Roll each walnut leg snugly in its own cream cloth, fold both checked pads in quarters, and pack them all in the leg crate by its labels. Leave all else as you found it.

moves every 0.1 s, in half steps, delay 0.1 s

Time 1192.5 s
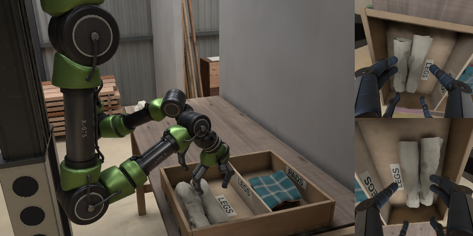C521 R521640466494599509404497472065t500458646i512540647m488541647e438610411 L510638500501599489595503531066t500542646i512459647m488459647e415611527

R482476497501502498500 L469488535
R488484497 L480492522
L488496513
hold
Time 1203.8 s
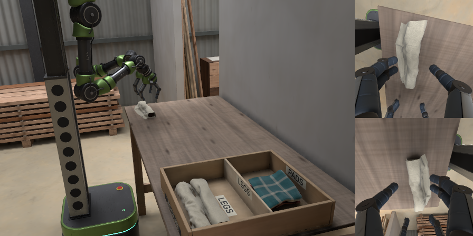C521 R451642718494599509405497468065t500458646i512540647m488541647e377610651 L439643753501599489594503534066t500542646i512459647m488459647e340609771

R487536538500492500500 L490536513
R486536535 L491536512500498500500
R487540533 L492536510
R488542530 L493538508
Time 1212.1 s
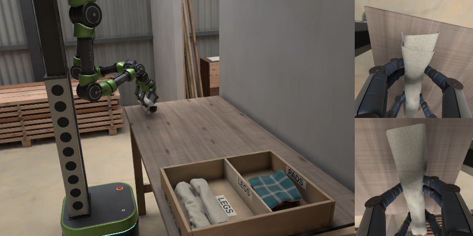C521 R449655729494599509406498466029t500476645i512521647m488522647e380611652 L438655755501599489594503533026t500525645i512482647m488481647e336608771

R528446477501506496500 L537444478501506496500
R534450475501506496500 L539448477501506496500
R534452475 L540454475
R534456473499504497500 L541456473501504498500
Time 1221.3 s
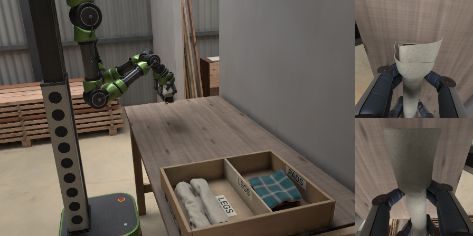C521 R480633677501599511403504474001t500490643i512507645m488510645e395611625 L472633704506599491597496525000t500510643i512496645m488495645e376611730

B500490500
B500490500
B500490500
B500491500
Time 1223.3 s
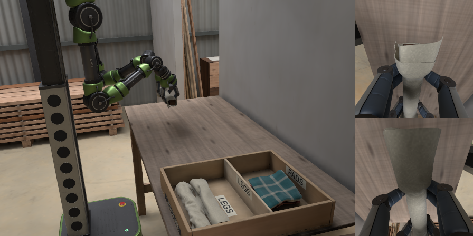C521 R484633664501599511403504474001t500490643i512507645m488510645e399611611 L476633691506599491597496525000t500510643i512496645m488495645e379611716

B499490500
B500490500
B500490500
B500490500
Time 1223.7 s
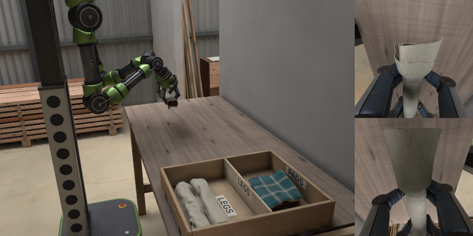C521 R485633659501599511403504474001t500490643i512507645m488510645e399611607 L477633686506599491597496525000t500510643i512496645m488495645e380611712

B500491500
B500492500
B500493500
B500494500
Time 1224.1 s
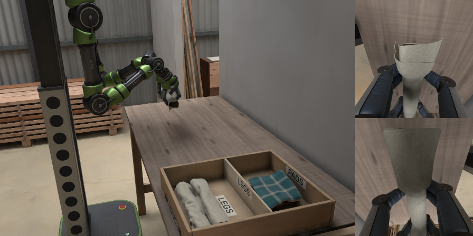C521 R486633656501599511403504474001t500490643i512507645m488510645e400611603 L478633683506599491597497525000t500510643i512496645m488495645e381611708

B500496500
B500497500
hold
B500499500
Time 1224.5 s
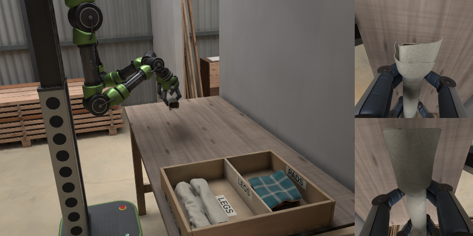C521 R486633654501599511403504474001t500490643i512507645m488510645e401611601 L478633681506599491597496525000t500510643i512496645m488495645e382611706

B500499500
B500497501
B500496501
B500494500
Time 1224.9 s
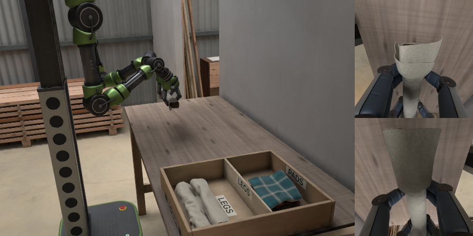C521 R486633654501599511403504474001t500490643i512507645m488510645e401611600 L478633681506599491597496525000t500510643i512496645m488495645e382611705

B500493499
B500492500
B500492500
B500491500
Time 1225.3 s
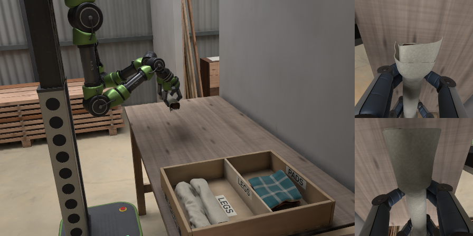C521 R487633650501599511403504474001t500490643i512507645m488510645e402611597 L479633677506599491597496525000t500510643i512496645m488495645e382611702

B500490500
B500490500
B500490500
B500490500
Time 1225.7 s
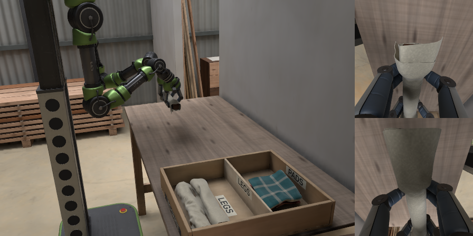C521 R488633646501599511403504474001t500490643i512507645m488510645e403611593 L480633673506599491597496525000t500510643i512496645m488495645e383611698

B500490500
B500491500
B500492500
B500493500
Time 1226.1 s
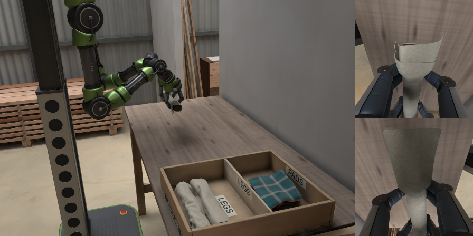C521 R489633642501599511403504474001t500490643i512507645m488510645e404611589 L481633669506599491597496525000t500510643i512496645m488495645e385611694

B500494500
B500496500
B500497500
hold
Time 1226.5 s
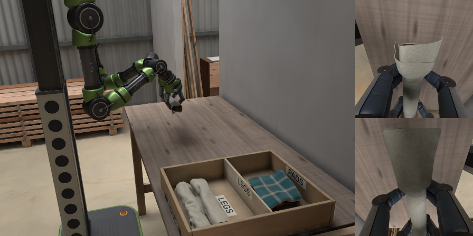C521 R490633640501599511403504474001t500490643i512507645m488510645e405611587 L482633667506599491597496525000t500510643i512496645m488495645e385611691

hold
B500499500
B500497500
B500495501
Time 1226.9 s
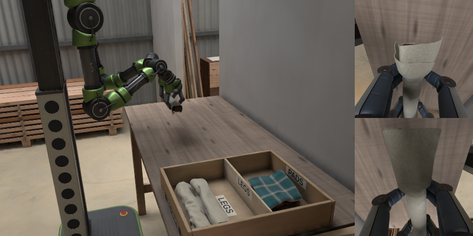C521 R490633639501599511403504474001t500490643i512507645m488510645e405611586 L482633666506599491597496525000t500510643i512496645m488495645e385611691

B500494500
B500493500
B500492500
B500491500
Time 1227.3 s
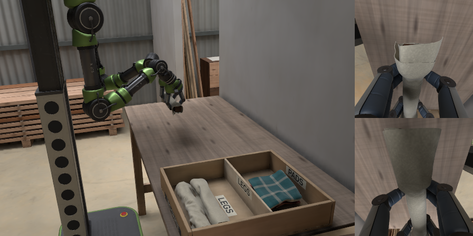C521 R491633637501599511403504474001t500490643i512507645m488510645e406611584 L483633664506599491597496525000t500510643i512496645m488495645e386611689

B499491500
B499490500
B500490500
B500490500
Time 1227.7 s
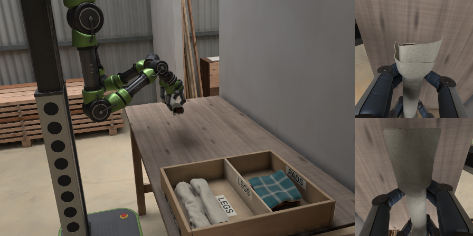C521 R491633633501599511403504474001t500490643i512507645m488510645e406611580 L484633660506599491597496525000t500510643i512496645m488495645e387611684

B500490500
B500490500
B500491500
B500492500
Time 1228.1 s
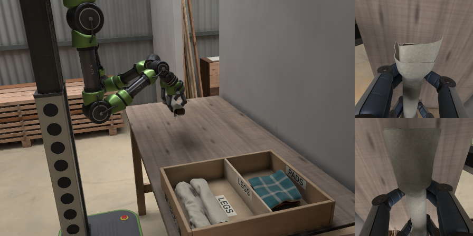C521 R493633628501599511403504474001t500490643i512507645m488510645e408611575 L485633655506599491597497525000t500510643i512496645m488495645e388611680

B500493500
B500494500
B500495500
hold
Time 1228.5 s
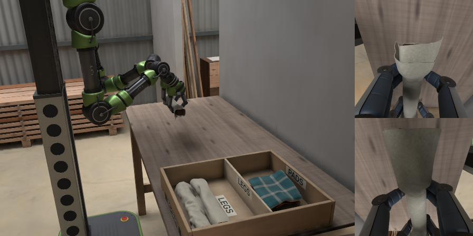C521 R493633625501599511403504474001t500490643i512507645m488510645e408611572 L486633652506599491597496525000t500510643i512496645m488495645e389611677

B500498500
hold
hold
B500498500
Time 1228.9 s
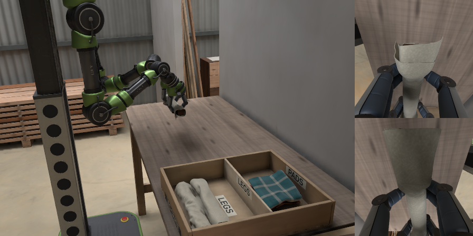C521 R494633625501599511403504474001t500490643i512507645m488510645e409611571 L486633652506599491597496525000t500510643i512496645m488495645e389611676

B500496500
B500494501
B500493500
B500492500
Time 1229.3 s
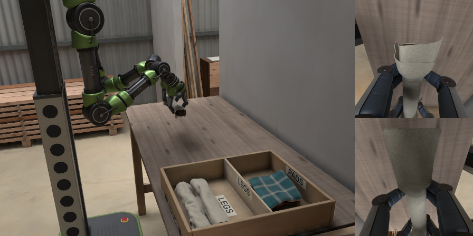C521 R494633623501599511403504474001t500490643i512507645m488510645e409611570 L486633650506599491597496525000t500510643i512496645m488495645e389611675

B500491500
B500491500
B500490500
B500490500
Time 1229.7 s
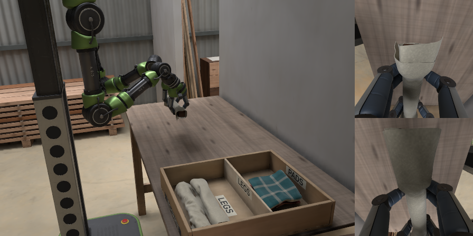C521 R495633619501599511403504474001t500490643i512507645m488510645e410611566 L487633646506599491597496525000t500510643i512496645m488495645e390611671

B500490500
B500490500
B500490500
B500491500
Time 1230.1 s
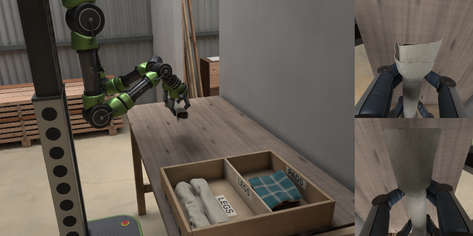C521 R496633615501599511403504474001t500490643i512507645m488510645e411611562 L488633642506599491597496525000t500510643i512496645m488495645e392611667

B500492500
B500493500
B500495500
B500496500
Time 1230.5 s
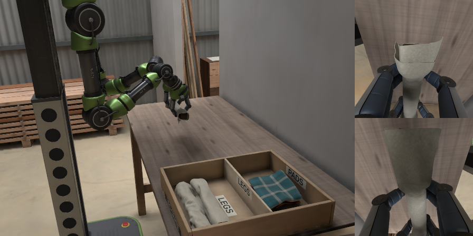C521 R497633611501599511403504474001t500490643i512507645m488510645e412611558 L489633638506599491597496525000t500510643i512496645m488495645e392611663

B500497500
hold
hold
B500498500
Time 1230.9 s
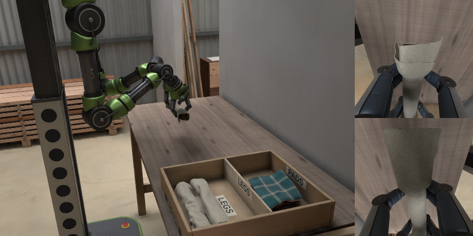C521 R497633610501599511403504474001t500490643i512507645m488510645e412611557 L490633637506599491597496525000t500510643i512496645m488495645e393611662

B500497500
B500495501
B500494500
B500493500
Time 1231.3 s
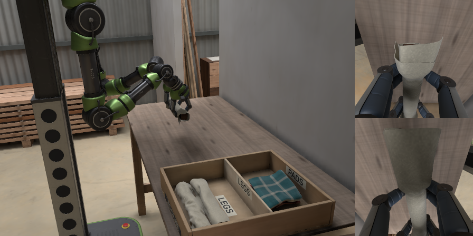C521 R498633609501599511404504474001t500490643i512507645m488510645e413611556 L490633636506599491597496525000t500510643i512496645m488495645e393611661

B500492500
B500491500
B500491500
B500490500
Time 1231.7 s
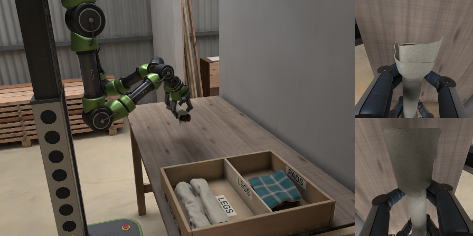C521 R499633606501599511403504474001t500490643i512507645m488510645e414611553 L491633633506599491597496525000t500510643i512496645m488495645e394611657

B499490500
B499490500
B500490500
B500490500
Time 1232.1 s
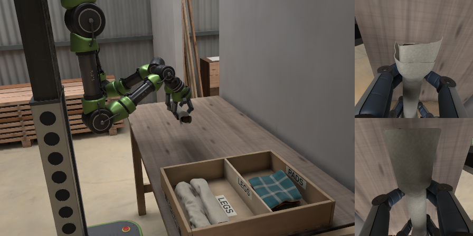C521 R500633601501599511403504474001t500490643i512507645m488510645e415611548 L492633628506599491597496525000t500510643i512496645m488495645e395611653

B500491500
B500492500
B500493500
B500494500
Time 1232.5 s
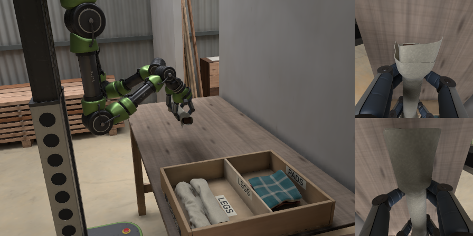C521 R501633597501599511403504474001t500490643i512507645m488510645e416611544 L493633624506599491597497525000t500510643i512496645m488495645e396611649

B500496500
B500497500
hold
hold
